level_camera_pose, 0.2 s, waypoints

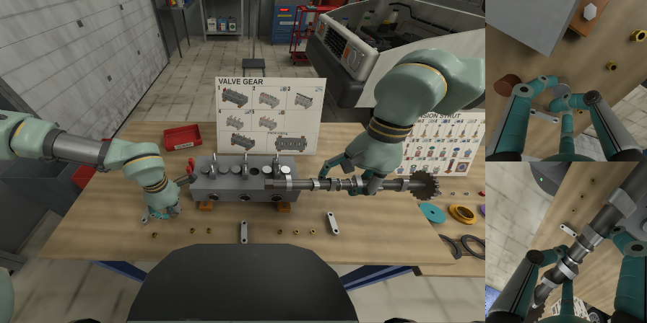R 256 362 236, 0 99 -14, -4 14 99, 54, tips 0 -4 145, 57 29 146, -30 22 147. L -220 534 267, 0 100 0, 86 0 -51, 27, tips 0 -18 119, 22 -10 149, -21 -9 149. Base. Head 0 48. Camera 1418, 0 75 67, 100 0 0
R564591309500599486496514599054t500500500i500500500m500500500 L445634317500600500586500449027t500500500i500500500m500500500 B500500500 E500500

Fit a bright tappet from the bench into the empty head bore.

R564589309500599486496514599039t500526481i494482499m507476494 L448619317500600500587500450012t500501502i490502497m509501497 E500499
